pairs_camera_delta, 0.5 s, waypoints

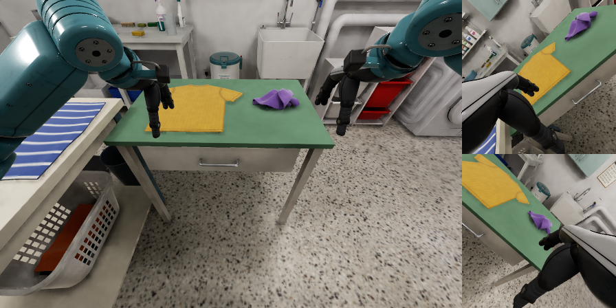R 223 -91 397, 0 70 72, 0 -72 70, 96, tips 15 -12 123, 21 106 124, 4 106 125. L -165 -90 429, 0 70 72, 0 72 -70, 96, tips 15 12 123, 21 -106 124, 4 -106 125. Base. Head 0 46. Camera 1289, 0 -70 -72

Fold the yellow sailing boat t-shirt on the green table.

R: position x=-1 y=+0 z=-1 | L: position x=-1 y=+0 z=-1 rotation rx=+0.0 ry=-0.1 rz=+0.0 | base forward=+9 left=-13 turn_left=-1.1
